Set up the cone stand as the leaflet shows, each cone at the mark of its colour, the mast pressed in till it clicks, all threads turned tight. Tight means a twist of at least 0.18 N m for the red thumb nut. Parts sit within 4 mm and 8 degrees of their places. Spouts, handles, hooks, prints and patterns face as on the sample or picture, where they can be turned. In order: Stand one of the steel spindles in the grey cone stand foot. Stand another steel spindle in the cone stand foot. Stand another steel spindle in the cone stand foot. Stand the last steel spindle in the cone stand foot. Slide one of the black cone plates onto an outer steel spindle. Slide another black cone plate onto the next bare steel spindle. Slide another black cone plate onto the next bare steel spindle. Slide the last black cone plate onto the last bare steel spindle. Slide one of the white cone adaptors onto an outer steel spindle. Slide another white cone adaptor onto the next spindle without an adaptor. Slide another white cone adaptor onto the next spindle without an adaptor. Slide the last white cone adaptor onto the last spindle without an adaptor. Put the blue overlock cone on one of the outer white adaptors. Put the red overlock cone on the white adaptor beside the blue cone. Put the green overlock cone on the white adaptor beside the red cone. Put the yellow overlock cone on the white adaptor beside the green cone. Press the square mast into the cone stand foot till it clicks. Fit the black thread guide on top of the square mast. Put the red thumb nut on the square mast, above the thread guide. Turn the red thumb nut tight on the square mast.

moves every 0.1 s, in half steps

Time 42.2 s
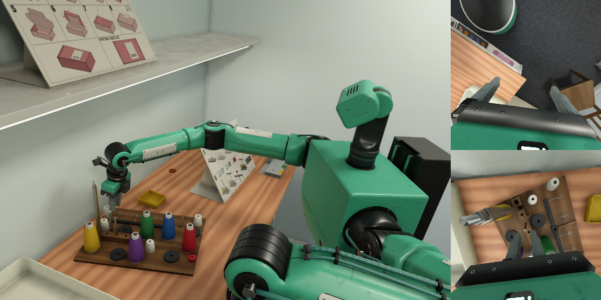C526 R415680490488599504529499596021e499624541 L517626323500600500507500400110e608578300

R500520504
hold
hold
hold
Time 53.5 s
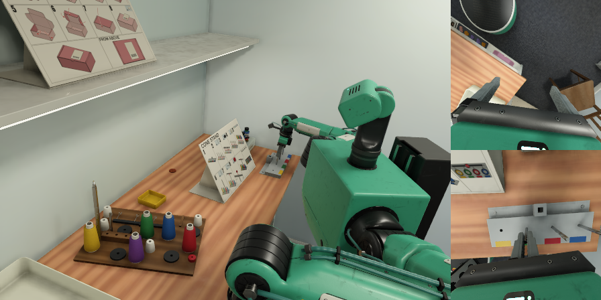C526 R591699660486599504528500596007e660640589 L518626323500600500507500400110e607577300

hold
hold
hold
R501488497
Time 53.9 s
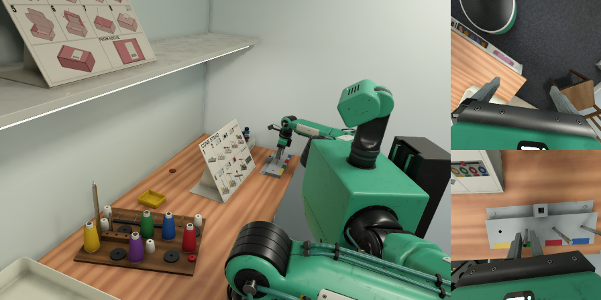C526 R590701660486599503528501596018e660641589 L518626324500600500507500400110e607577300

R501472497
R502450499
R501424497e503472503
R492412481e506474500
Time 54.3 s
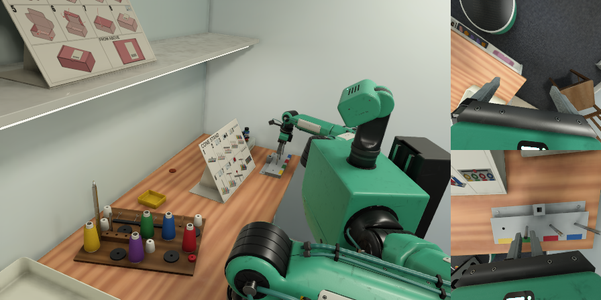C526 R591694660486599503528501596018e661637589 L518626324500600500507500400110e607577300

R479414454e512478493
R466432427e515480490
R460452411e516486487
R456470401501498502500e516498485
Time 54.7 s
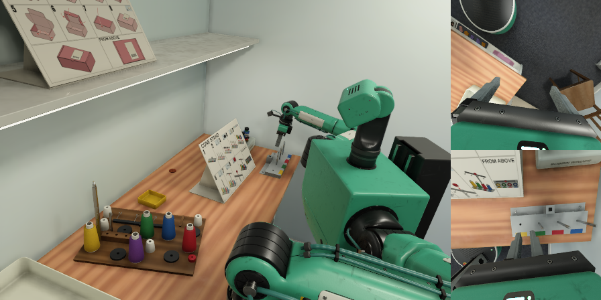C526 R585678649486599504528500596018e664632587 L518626324500600500507500400110e607577300

R452482398e511500489
R450490397499498503500e508504493
R449494395499498503500e501504497
R448496398499496503500e493502505
